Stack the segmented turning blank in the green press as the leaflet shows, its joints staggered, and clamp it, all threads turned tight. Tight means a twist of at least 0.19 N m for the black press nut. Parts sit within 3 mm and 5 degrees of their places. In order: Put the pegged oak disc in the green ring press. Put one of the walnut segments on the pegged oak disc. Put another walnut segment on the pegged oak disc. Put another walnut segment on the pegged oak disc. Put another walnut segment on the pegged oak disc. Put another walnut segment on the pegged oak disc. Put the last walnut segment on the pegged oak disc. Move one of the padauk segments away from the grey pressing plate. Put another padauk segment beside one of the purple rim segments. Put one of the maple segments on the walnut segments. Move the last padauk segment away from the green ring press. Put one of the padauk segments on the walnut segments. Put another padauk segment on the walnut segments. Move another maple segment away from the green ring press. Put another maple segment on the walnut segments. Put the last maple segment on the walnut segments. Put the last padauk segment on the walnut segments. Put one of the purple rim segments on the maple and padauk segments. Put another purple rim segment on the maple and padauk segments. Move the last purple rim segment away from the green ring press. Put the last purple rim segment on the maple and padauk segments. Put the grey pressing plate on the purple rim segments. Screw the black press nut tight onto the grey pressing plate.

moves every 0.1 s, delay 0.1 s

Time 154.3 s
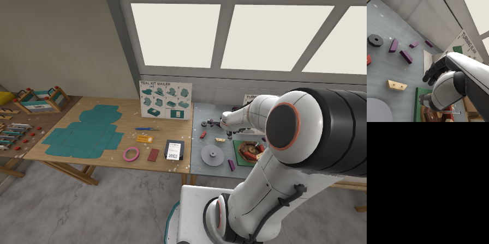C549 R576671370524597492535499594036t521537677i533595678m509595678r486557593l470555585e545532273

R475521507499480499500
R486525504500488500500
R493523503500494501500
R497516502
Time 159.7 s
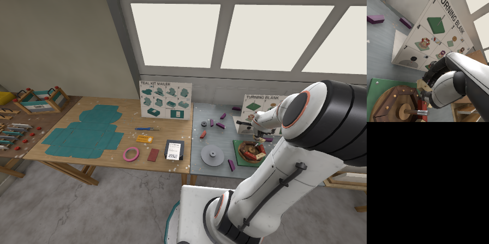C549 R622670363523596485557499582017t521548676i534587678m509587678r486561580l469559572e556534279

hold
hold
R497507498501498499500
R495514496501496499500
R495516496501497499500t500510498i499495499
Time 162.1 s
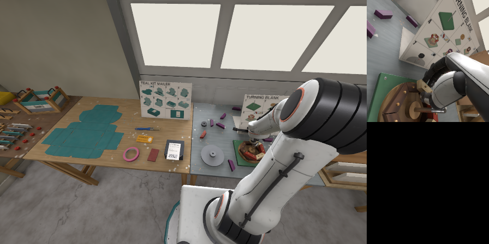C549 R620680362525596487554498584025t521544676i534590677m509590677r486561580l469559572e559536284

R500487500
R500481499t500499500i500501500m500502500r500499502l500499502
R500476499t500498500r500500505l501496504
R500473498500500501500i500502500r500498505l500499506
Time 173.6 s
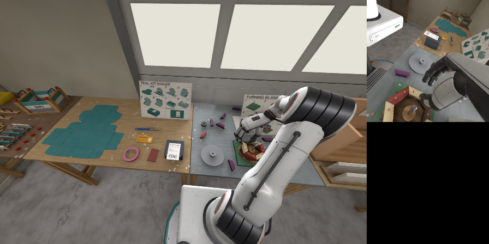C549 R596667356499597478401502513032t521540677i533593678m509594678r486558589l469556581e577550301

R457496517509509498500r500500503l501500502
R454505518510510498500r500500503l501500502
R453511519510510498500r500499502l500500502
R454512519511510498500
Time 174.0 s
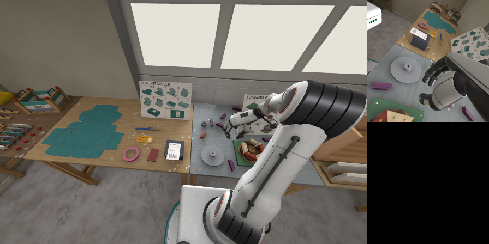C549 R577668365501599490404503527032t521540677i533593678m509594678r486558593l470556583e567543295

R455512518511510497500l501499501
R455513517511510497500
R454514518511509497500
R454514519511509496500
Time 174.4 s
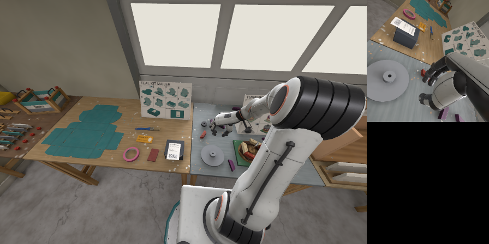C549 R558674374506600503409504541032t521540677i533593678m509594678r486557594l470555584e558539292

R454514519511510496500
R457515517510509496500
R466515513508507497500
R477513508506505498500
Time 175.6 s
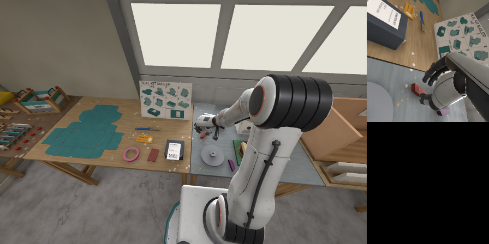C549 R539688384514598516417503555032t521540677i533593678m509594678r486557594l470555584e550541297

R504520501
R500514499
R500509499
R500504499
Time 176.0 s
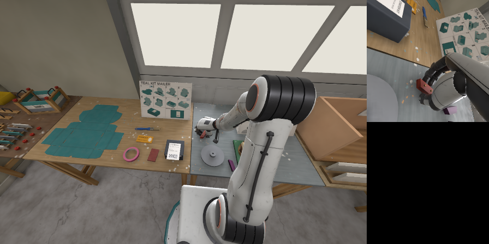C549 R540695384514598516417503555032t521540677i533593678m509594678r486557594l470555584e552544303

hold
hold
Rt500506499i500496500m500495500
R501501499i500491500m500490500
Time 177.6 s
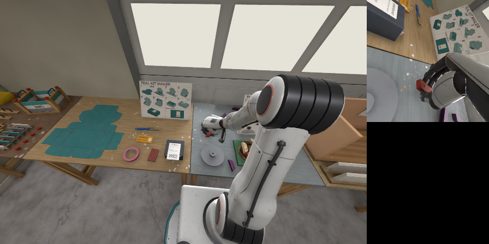C549 R554684380515598516424501564017t521546676i533586677m509585677r486558584l470557575e554538291

R545485484500510500500
R546486484499511500500i499494498r499502498l500501498
R545487484499511500500
R546487484499511500500
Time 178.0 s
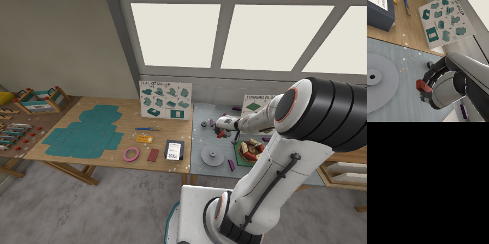C549 R573678373516598514434500576017t521546676i533585678m509585678r486559581l469559573e557535283

R545487485500511500500r500502499
R545487485500511499500
R547487484499511499500
R546488484499511500500
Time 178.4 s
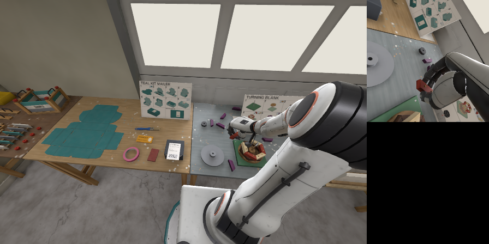C549 R593672367517598512447499585017t521546676i533585678m509585678r486561580l469559572e559534277

R540492486500509499500
R531497489500507499500
R519500494499505499500
R509500497t501510497i499495498m499495498
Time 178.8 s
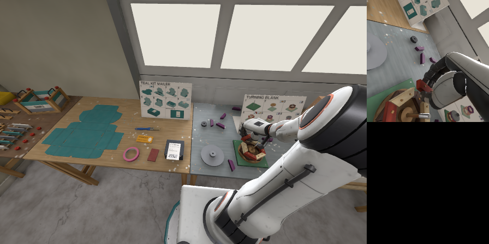C549 R606670362518598510457498590017t521546676i533585678m509585678r486561580l469559572e562534275

R501500499t501511497i499494498m499494498
Rt500508498i499496499m500496499
hold
R500504498500499499500m500496498
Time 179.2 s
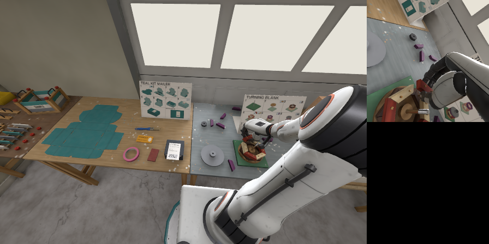C549 R607670362519598510458499591017t521546676i533586678m509585678r486561580l469559572e562534275

R500512497501497499500
R500516497502497500500
R500514497
R500510497
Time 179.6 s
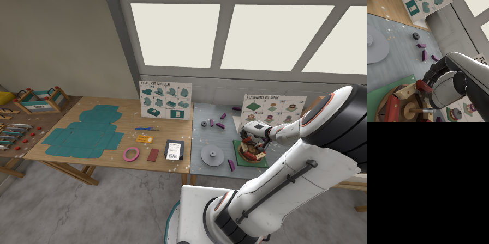C549 R607676361518598512455498589017t521546676i533585678m509585678r486561580l469559572e565536278

R501506498t501508498
R501504498
R500504498
R500507499t502510497i500495498m500494497
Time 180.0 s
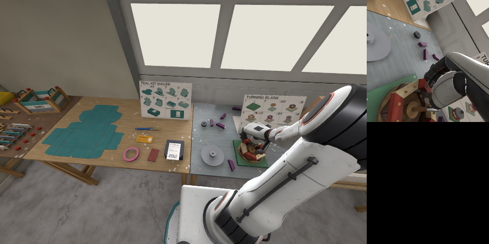C549 R607678361519598512455498589017t521546676i533585678m509585678r486561580l469559572e566536279

R500508499t502511497i499494498
R500506499t502512497m499494498
hold
hold
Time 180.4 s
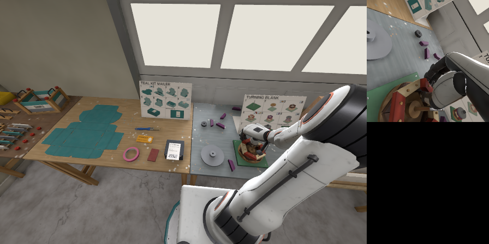C549 R607681360519598512455498589017t521547676i533585678m509585677r486561580l469559572e568537280

hold
Rt501506499i500497499m500497499
R499499500t500499500i500499500m501500500
Ri500501500m500501500
Rt500499500i500502500m500502500
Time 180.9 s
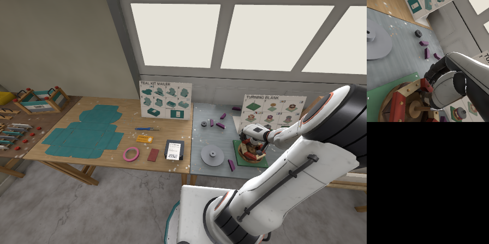C549 R607681361519598512455498589019t521545676i533586678m509585678r486561580l469559572e568537280

R501496500499500501500t500499500i500503500m500502500
R502493500499500502500t500498500m500502500
R502493500499500502500
R501494500499500502500i500501500m500501500r500500501l500500501
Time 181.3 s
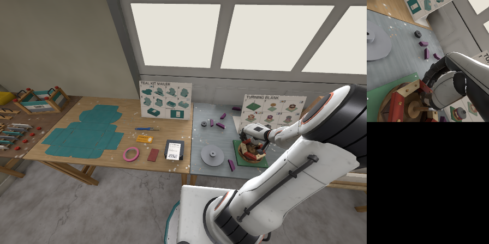C549 R608679361517598511455498589023t521543676i533589678m509588678r486561580l469559572e568537280

Rm500501500
hold
hold
R498496500501500498500t500496500i500503500m500504500r500499502l500499502
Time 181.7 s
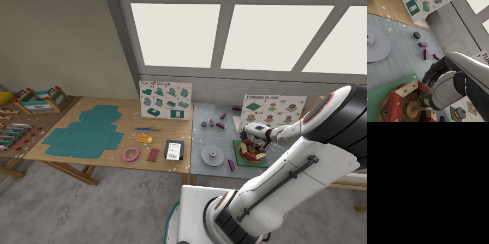C549 R608678361516598510455498589025t521543676i533590678m509589678r486561581l469559573e567537279

R497490501502500497500t500494500r500498506l501497507
R497478500i500503500r500500506l501499505
R501468500t500499500m500501500r500501505l500500505
R513461503500504499500t500501500m500501500r500500503l500500504
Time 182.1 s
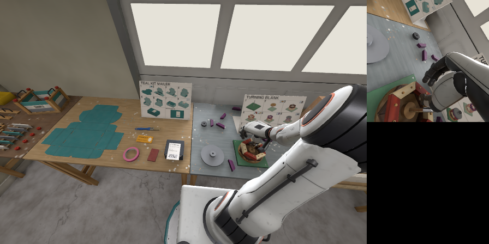C549 R607671361519598512455498589033t521538676i533593678m509593678r486560587l469557579e562534274

R525465507500509499500r500500503l500500502
R536483511500512499500r500499502l501500502
R543505513499514499500r500499502
R546519514499515499500i501500500
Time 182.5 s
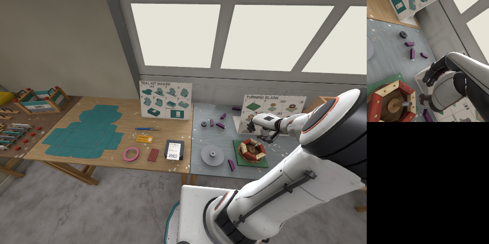C549 R620661365521597509468498595033t521539676i533593678m509594678r486559591l469557582e563535275

R544524514500515498500r500499502l501499501
R543526513501515497500
R543527513501514496500r500499502l500499501
R542527513500514496500l500499501
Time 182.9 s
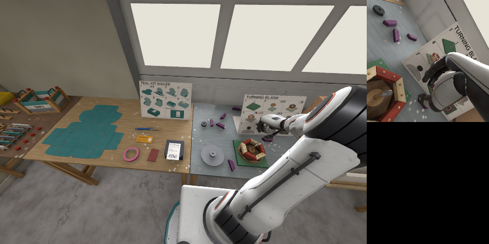C549 R639672371524597503489500599033t521539676i534593678m509594678r486558593l470556584e575542285

R540527512500514497500r500499501
R531523509501510497500
R521518506501507497500
R509509503
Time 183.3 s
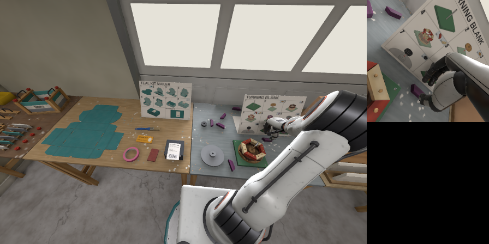C549 R654683375526597498507501600033t521539676i534593678m509594678r486557594l470555585e584550292

hold
hold
R499498500
R500500500
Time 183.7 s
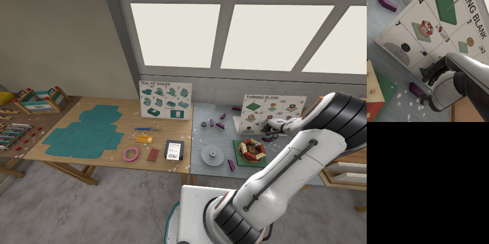C549 R656685375527596498509500600033t521539676i534593678m509594678r486557594l470555585e584550293

R502507500500501499500
R503515499
R501519499500501500500
R501517499
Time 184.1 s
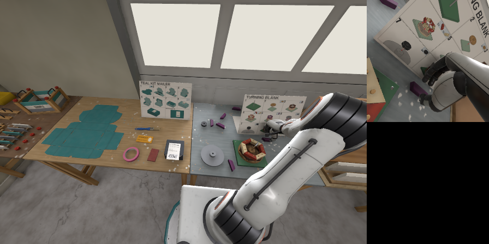C549 R657689375528596497510500600033t521539676i534593678m509594678r486557594l470555585e587553295

R500514500
R500509500501500499500
hold
R499501498
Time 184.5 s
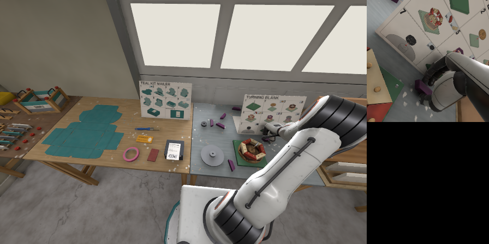C549 R657695376528596498510500599032t521539676i534592678m509594678r486557594l470555585e589555297

hold
Ri500502500
Rt500502500i500499500m500498500
Rt500507500i500493500m500492500
R499500499t500500501i500500501m499500500
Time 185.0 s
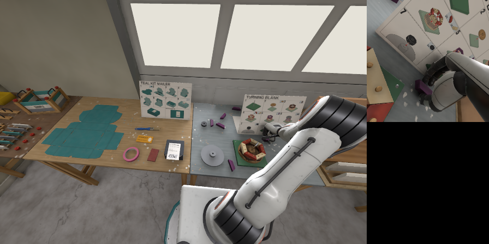C549 R657695376528596498510499599031t521540676i534592678m509592678r486557594l470555585e589555297

Rt500504499i499498499m500498499r500500499l501501499
Rt501510498i499496499m500496499r500500496l501501496
Rt501515496i499493498m500492498r500500496
Rr500500496l501501496
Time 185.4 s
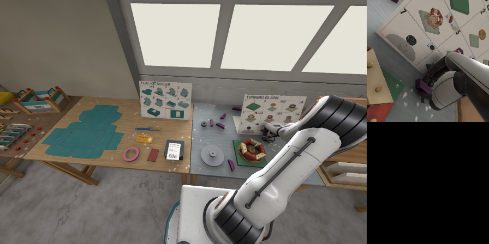C549 R657695376528596498510499599019t522548675i533588677m509588677r486557591l470556582e589555297

Ri500494499m500494498r500500496l501501496
R499497499t500508498i500495499m500495498r500500496
R499487498t500509498r500501496l500501497
R498475498499501500500t500507498i499496499r499501496l500501497
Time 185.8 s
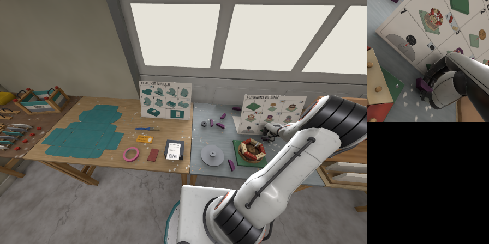C549 R657694375528596497510500599017t522548675i534587677m509587677r486557586l470557578e588554296

R497467498498502500500t500506498i499497499m500496498r499501496l500501497
R495467498498503501500r499501496l500501497
R495472497497504501500t501508498
R495478497496505501500t501510498i500496499m499496499r500502498l500501498
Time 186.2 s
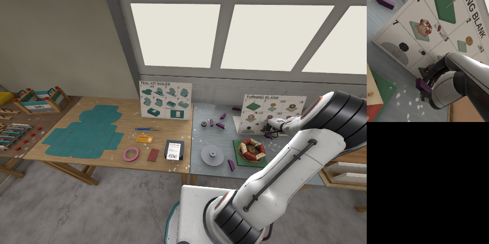C549 R656681375528596495514501599018t522548675i533587677m509587677r486558581l469559574e581548292

R494484497496505501500t501511497
R494486496496505501500i499495499m500494498r500502499
R494488496495506501500t501511497i499494499m500493498
R495490496495507501500
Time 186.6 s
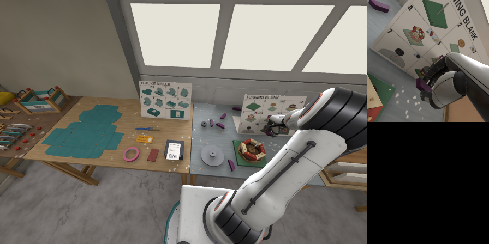C549 R654674374526596488521507598017t522549675i533588678m509587677r486560580l469560572e577545290

R494491496495508501500
R492492495494510501500
R490495493493513502500
R487496492493516502500
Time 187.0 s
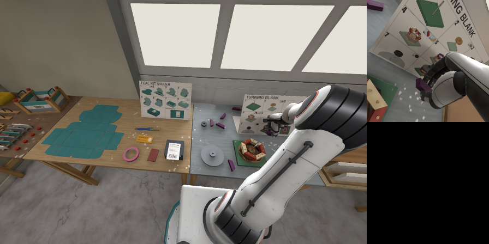C549 R651671372522595478533514593017t522548676i533587678m509586678r486560580l469560572e574543291

R483496489493520502500
R479495486494523502500
R478495484498524500500
R478495483501524498500
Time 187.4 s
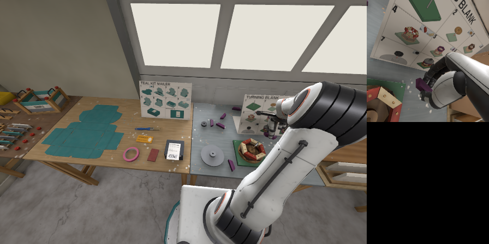C549 R643669366509594466559522578017t522548676i533587678m509586678r486560580l469560572e569541291

R478496484504522495500
R479497485505519493500
R480498486505517492500
R481500487505516491500
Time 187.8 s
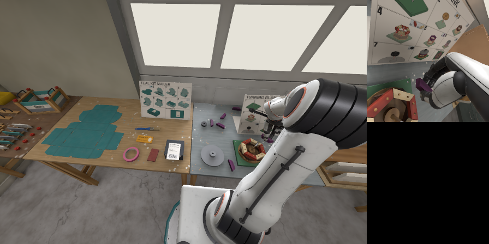C549 R634668361506596471582512557017t522548676i533587678m509586678r486560580l469560572e561537286

R484503489504512492500
R488506492502509494500
R494505495501505497500
hold
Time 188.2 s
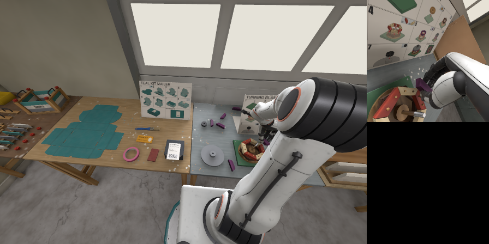C549 R629669357512596476591499542017t522548676i533587678m509586678r486560580l469560572e558537285

R499500499499500500500t500509498m500495498r499501499
Rt500507498i500496498m500496498
Ri500496499
hold
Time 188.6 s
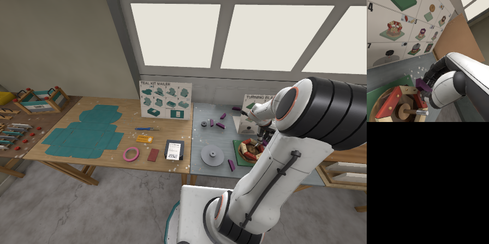C549 R628670357512596475591499542017t522547676i534587677m509586677r485561579l469560572e558537286

R496504496501498500500i499497499
R493508494502495500500
R495508495502496500500
R498504498
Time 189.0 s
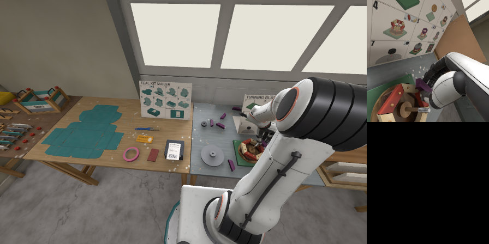C549 R627672356514596477589499546018t522547676i533587677m509586677r485561579l469560572e557536285

R499503499
R500504499
R500505499
R500506499
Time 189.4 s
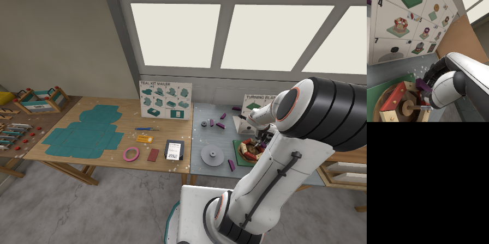C549 R627674355513597478589498546018t522547676i533587677m509586677r485561579l469560572e558537286

hold
R500501499
Rt501509498i500496499
Rt501511497i500495499m499495498
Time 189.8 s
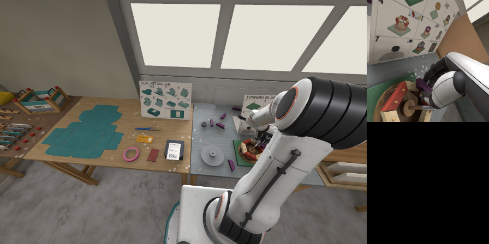C549 R627675356513597478589498546018t522547676i533587677m509586677r485561579l469560572e558537286

Rt501509498i499496499m499496499
Rt500503499i499499499m500498499
R500500499t500499500i500501500m501500500
R500499499t500499500i500501500m501501500
Rt500498500i500502500m500502500
R501497500t500498500i500503500m500503500
R501495500t500496500i500504500m500504500
R501490500t500497500i500502500
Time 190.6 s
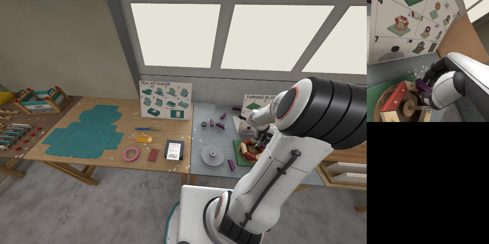C549 R627674356513597478589498546025t521544676i533591677m509590677r485561579l469560572e558537286

R500485500i500501500m500502500r500498503l501498503
R494479504500497500500t500498500i500501500m500502500r501498506l500498505
R487475510500493500500r501499504
R475478519500488500500t500498501i500501501r501498508l500498507
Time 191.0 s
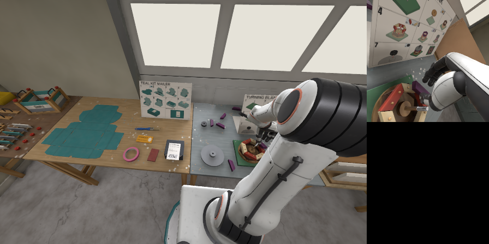C549 R625666358515597479586498551030t521541676i533592677m509593677r486559584l469558576e555535281

R465484528500484501500r500499507l501498506
R460492532500481502500r499499506l501499505
R459497533500480502500r499500503
R459500532500480502500i500501500r500500503l501500502
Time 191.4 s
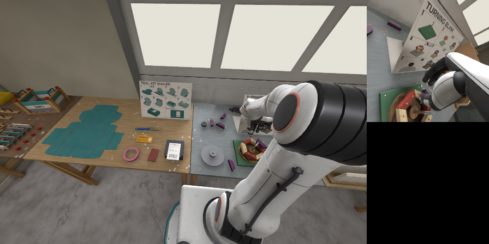C549 R609662371519597483570499572032t521540677i533593678m509593677r486557592l469556583e551533279

R459500533501480502500r500500502
R460500533501480502500
R461500533500479502500
R463500535500478502500
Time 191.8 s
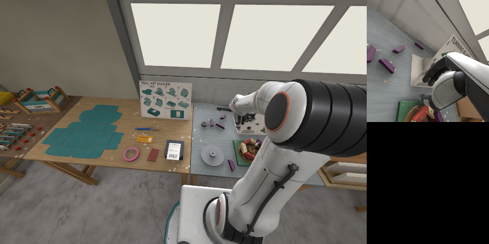C549 R591662386523597488545500589032t521540677i533594678m509593677r486557594l470556584e549534282

R467500537500477503500
R476500534500478503500
R487500528501481503500
R494500522501485502500
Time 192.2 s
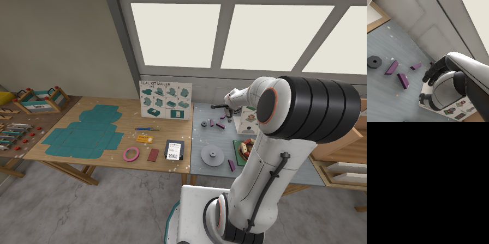C549 R581662401524597494514503599032t521540677i533594678m509593677r486557594l470556584e549537288

R498500517501488502500
R500499514501489502500
R502500513501490502500
R503500513501491501500
